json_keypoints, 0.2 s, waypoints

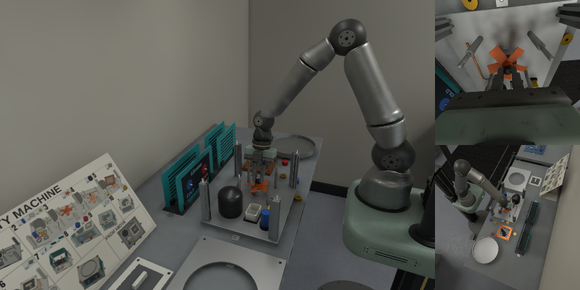R 452 57 84, -1 23 -97, -100 -3 0, 17. Base. Camera 174 906 671, 42 -79 -44, -90 -44 -5
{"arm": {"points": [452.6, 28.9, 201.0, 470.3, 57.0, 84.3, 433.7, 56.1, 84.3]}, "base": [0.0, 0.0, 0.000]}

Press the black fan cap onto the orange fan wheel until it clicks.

{"arm": {"points": [452.8, 29.5, 200.7, 462.0, 56.9, 83.8, 442.0, 56.4, 83.8]}}
